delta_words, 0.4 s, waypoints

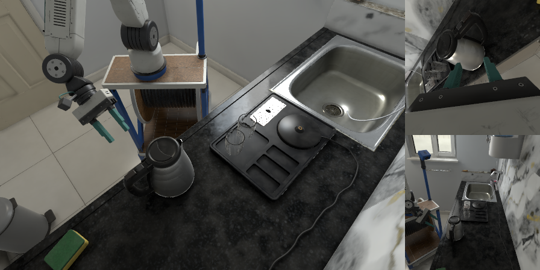R -275 523 387, 56 64 -52, -83 42 -37, 50. Camera 711, -3 81 58, 100 4 0

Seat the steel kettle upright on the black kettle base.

R left 5 down 44 near 93 tipnear 17 ccw 1 tipright 8
